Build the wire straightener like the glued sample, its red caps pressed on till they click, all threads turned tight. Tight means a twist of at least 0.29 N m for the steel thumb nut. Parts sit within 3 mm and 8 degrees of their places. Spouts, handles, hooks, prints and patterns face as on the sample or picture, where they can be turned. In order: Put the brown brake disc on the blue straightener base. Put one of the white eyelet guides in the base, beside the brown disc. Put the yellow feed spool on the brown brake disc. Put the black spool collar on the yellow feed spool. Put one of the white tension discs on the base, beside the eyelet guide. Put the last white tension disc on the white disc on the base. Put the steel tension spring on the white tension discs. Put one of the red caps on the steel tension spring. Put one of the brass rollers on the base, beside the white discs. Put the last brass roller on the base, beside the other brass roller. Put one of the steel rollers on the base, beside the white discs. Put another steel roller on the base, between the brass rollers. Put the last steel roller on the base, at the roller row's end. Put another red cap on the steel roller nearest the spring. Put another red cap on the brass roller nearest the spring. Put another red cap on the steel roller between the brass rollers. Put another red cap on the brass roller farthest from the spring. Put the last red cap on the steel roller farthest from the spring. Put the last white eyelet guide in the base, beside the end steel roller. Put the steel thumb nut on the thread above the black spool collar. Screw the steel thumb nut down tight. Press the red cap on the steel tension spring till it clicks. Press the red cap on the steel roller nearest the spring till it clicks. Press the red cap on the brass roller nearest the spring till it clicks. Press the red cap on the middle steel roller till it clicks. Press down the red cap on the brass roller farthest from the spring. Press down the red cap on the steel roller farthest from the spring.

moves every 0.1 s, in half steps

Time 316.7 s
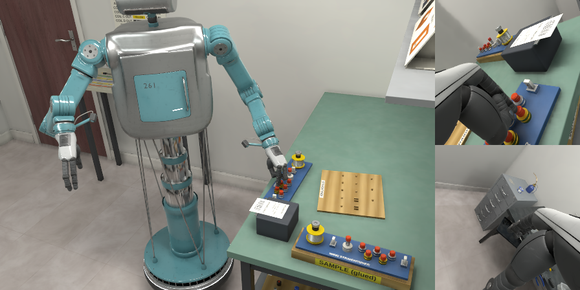C529 R379670526500600500511500401096t515488623i521606624m504606625e340660599 L543722572501598479453519586000t521456580i517451625m506456574e527673675

L499520508i500501500
L499504504i500500501
L500492500i500501500
L503482494i501505499
L507482481i500502499
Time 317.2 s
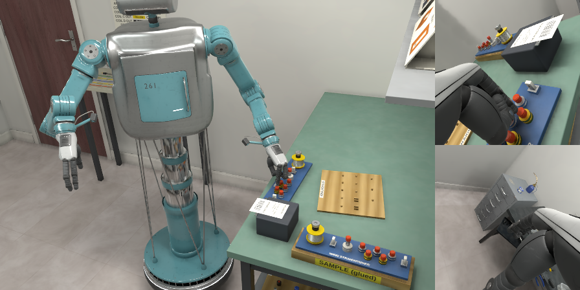C529 R379670525500600500511500401096t515488623i521606624m504606625e340660599 L543720572500599483453515587000t521456580i517453624m506456574e528673675

L514492468
L514500462
L514500468
L507500481
hold
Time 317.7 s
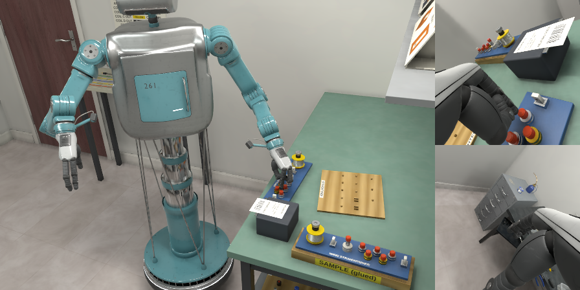C529 R379670525500600500511500401096t515488623i521606624m504606625e340660599 L546720565500599483453515587000t521456580i518455624m506456574e531674667

L500500500
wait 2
L500508502
L498516502e502500502
L497522504
L499522504
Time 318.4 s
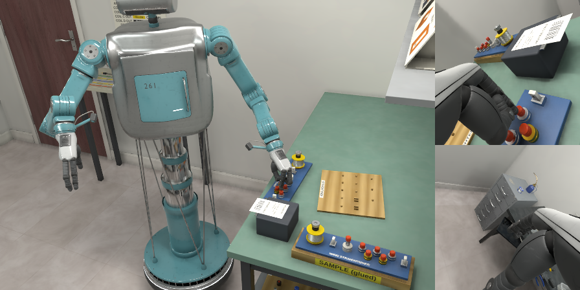C529 R379670525500600500511500401096t515488623i521606624m504606625e340660599 L546722565500599483453515587000t521456580i518455624m506456574e531674667

L499522508
L498528510
L498534510
L498536510i499497501
L498538512
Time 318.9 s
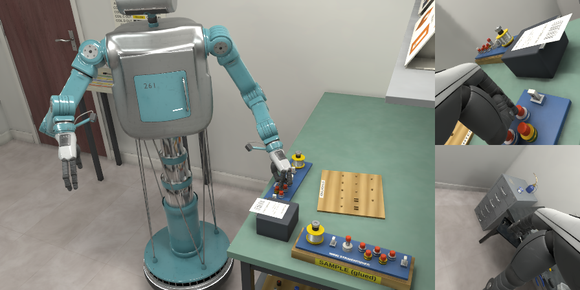C529 R379670526500600500511500401096t515488623i521606624m504606625e340660599 L546723565501598480453518586000t521456580i518455623m506456574e530674668

Li499496501
Li499496502
hold
Li499495502
L499530508
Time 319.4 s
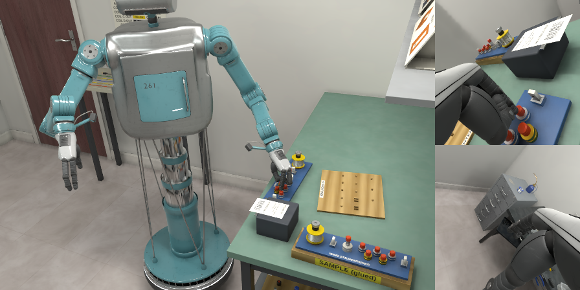C529 R379670526500600500511500401096t515488623i521606624m504606625e340660599 L546722565501598480453518586000t521456580i518454624m506456574e530674668

L500512502i499494502
L502498498
L503486496
L503482496
L500486500i500502499
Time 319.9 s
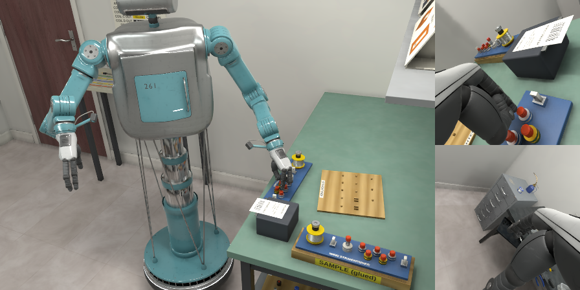C529 R379670525500600500511500401096t515488623i521606624m504606625e340660599 L546720565500599483453515587000t521456580i517449626m506456574e531674667

hold
L500500500i500503499
Li500502500
L500496500i500501500
L500474500502500500500
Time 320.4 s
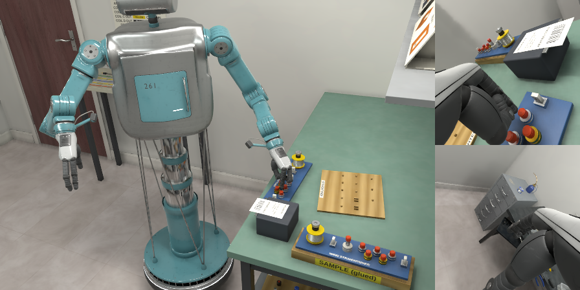C529 R379670525500600500511500401096t515488623i521606624m504606625e340660599 L546719565500599483453515587000t521456580i517452624m506456574e532674667

L500448502506500499500
L495420505512500500500
L489404514514500500500
L481402531516500501500
L474416544516500501500
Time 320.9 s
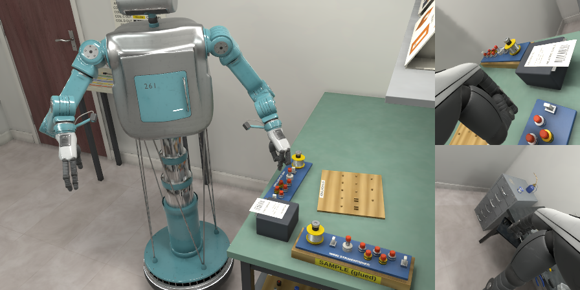C529 R379670525500600500511500401096t515488623i521606624m504606625e340660599 L544699569500600493453507588000t521456580i517452625m506456574e539670665

L471444550514500500500
L474474546510500500500
L485492530
L494498511
hold
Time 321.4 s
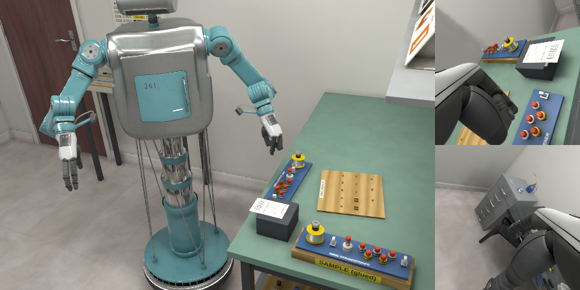C529 R379670525500600500511500401096t515488623i521606624m504606625e340660599 L539692578501600500453501588000t521456580i517452625m506456574e540669667

hold
hold
Lt500500502i500497501m500500501
Lt499502518i498483504m500500512
Lt497519538i501465504m499486535
Lt495542540i503453500m499463546
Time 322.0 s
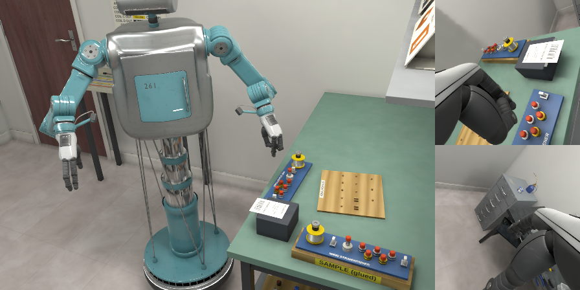C529 R379670525500600500511500401096t515488623i521606624m504606625e340660599 L539692578500600500453500588000t520458599i516437628m505456589e540669667

Lt495552525i505463498m499442537
Li506476497m501456517
Lt499521498i505485496m502473502
Lm502488499
hold
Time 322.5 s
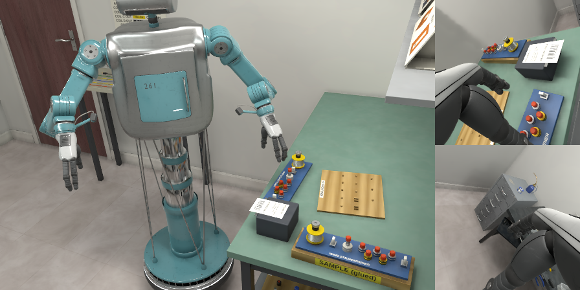C529 R379670525500600500511500401096t515488623i521606624m504606625e340660599 L539692578500600500453500588096t515511623i523399626m506397625e540669667

hold
hold
hold
hold
hold
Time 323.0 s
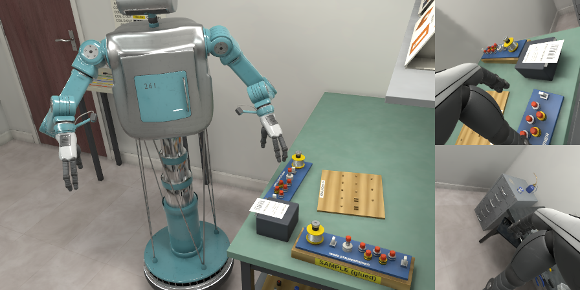C529 R379670525500600500511500401096t515488623i521606624m504606625e340660599 L539692578500600500453500588096t515512623i524398626m507394625e540669667

hold
hold
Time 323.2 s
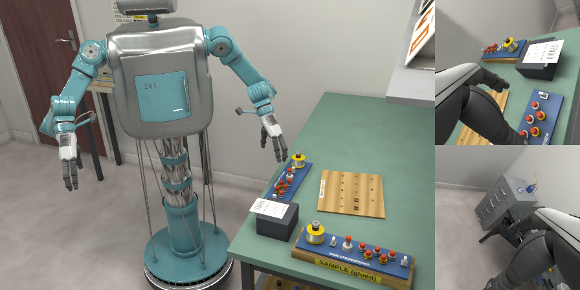C529 R379670525500600500511500401096t515488623i521606624m504606625e340660599 L539692578500600500453500588096t515512623i524398626m507394625e540669667

hold
hold
hold
hold
hold
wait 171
done
